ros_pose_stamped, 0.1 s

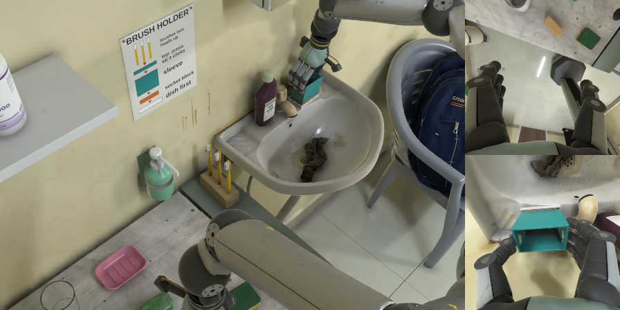R 689 -451 180, 13 1 -99, 23 97 4, 75, tips 0 -49 145, 23 44 147, 0 44 147, -23 43 147. L 459 445 339, 0 0 -100, 0 -100 0, 126, tips 0 76 145, 23 -74 147, 0 -74 147, -23 -74 147. Base. Camera 233 755 1259, 34 -57 -75, -85 -53 1
right_pose: {position: {x: 0.6886, y: -0.4513, z: 0.1801}, orientation: {x: 0.116, y: 0.991, z: 0.010, w: 0.067}}
right_gripper: {position: 0.0752}
right_thumb: {thumb_x: 0.0000, thumb_y: -0.0488, thumb_z: 0.1449}
right_index: {index_x: 0.0230, index_y: 0.0440, index_z: 0.1466}
right_middle: {middle_x: 0.0000, middle_y: 0.0441, middle_z: 0.1467}
right_ring: {ring_x: -0.0230, ring_y: 0.0431, ring_z: 0.1467}
left_pose: {position: {x: 0.4595, y: 0.4454, z: 0.3388}, orientation: {x: 1.000, y: 0.000, z: -0.001, w: 0.000}}
left_gripper: {position: 0.1261}
left_thumb: {thumb_x: 0.0000, thumb_y: 0.0757, thumb_z: 0.1449}
left_index: {index_x: 0.0230, index_y: -0.0741, index_z: 0.1465}
left_middle: {middle_x: 0.0000, middle_y: -0.0741, middle_z: 0.1465}
left_ring: {ring_x: -0.0230, ring_y: -0.0741, ring_z: 0.1465}
base: {forward: 0.0000, left: 0.0000, turn_left: 0.000}

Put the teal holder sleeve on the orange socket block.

right_pose: {position: {x: 0.6908, y: -0.4492, z: 0.1765}, orientation: {x: 0.116, y: 0.991, z: 0.010, w: 0.067}}
right_gripper: {position: 0.0601}
right_thumb: {thumb_x: 0.0000, thumb_y: -0.0343, thumb_z: 0.1440}
right_index: {index_x: 0.0230, index_y: 0.0350, index_z: 0.1464}
right_middle: {middle_x: 0.0000, middle_y: 0.0374, middle_z: 0.1463}
right_ring: {ring_x: -0.0230, ring_y: 0.0355, ring_z: 0.1461}
left_pose: {position: {x: 0.4604, y: 0.4464, z: 0.3381}, orientation: {x: 1.000, y: 0.000, z: -0.001, w: 0.000}}
base: {forward: 0.0001, left: 0.0001, turn_left: 0.000}
